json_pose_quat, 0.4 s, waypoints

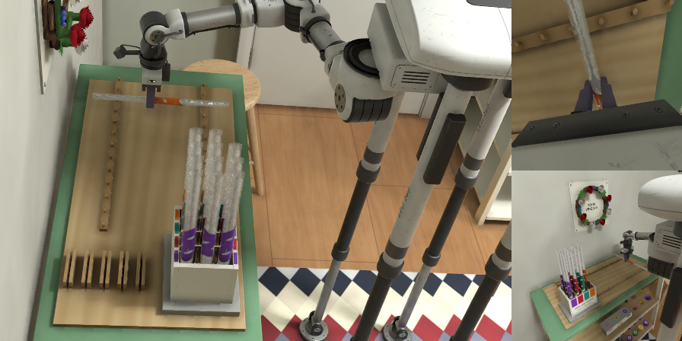R 693 -305 50, 1 0 -100, 1 -100 0, 15. Base. Camera 688 1304 1366, -13 -71 -69, -99 6 13
{"arm": {"position": [0.693, -0.305, 0.050], "rotation": [0.002, -1.000, -0.003, -0.005], "gripper": 0.015}, "base": [0.000, 0.000, 0.000]}

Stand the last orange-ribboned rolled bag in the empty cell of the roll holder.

{"arm": {"position": [0.660, -0.209, 0.139], "rotation": [0.131, -0.974, -0.128, -0.131], "gripper": 0.012}}
